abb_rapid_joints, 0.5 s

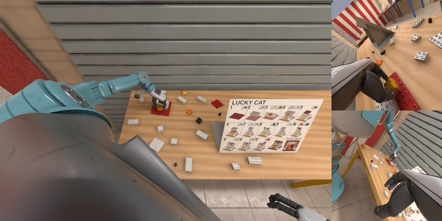R joints 4 50 -11 115 88 -70 -59, 343 -230 151, 3 17 -98, 17 97 17, 60, tips 15 10 125, 21 84 126, 4 85 125. L joints 20 56 -25 70 97 -59 -74, 429 433 58, 0 0 -100, -57 82 0, 16, tips 15 -25 124, 15 -67 126, 7 -45 63. Torso joints 371. Base. Head 45 52. Camera 101 53 660, 43 43 -79, 71 -71 0
T_ROB_R: MoveAbsJ [3.5,50.1,-11.2,114.6,88.1,-69.7,-59.3], vmax, fine, tool0;
T_ROB_R: g_MoveTo 59.6;
T_ROB_R: Set_thumb [15.1,9.6,124.6];
T_ROB_R: Set_index [21.2,83.6,125.6];
T_ROB_R: Set_middle [4.1,84.7,125.4];
T_ROB_L: MoveAbsJ [19.6,55.9,-24.6,69.9,97.3,-58.6,-74.5], vmax, fine, tool0;
T_ROB_L: g_MoveTo 15.8;
T_ROB_L: Set_thumb [15.2,-24.9,124.2];
T_ROB_L: Set_index [15.2,-66.6,125.6];
T_ROB_L: Set_middle [6.6,-44.9,62.6];
Set_torso [370.8];
Set_base [0.0,0.0,0.0];
Set_head [45.0,52.1];

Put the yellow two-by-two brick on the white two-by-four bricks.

T_ROB_R: Set_thumb [14.7,9.4,124.6];
T_ROB_R: Set_index [21.1,83.8,125.7];
T_ROB_R: Set_middle [4.1,84.8,125.4];
T_ROB_L: MoveAbsJ [20.5,53.1,-24.9,65.2,96.7,-57.8,-77.1], vmax, fine, tool0;
T_ROB_L: g_MoveTo 0.3;
T_ROB_L: Set_thumb [15.9,-34.7,121.7];
T_ROB_L: Set_index [16.1,-56.6,123.2];
T_ROB_L: Set_middle [6.6,-45.0,62.5];
Set_base [0.1,-0.1,0.0];
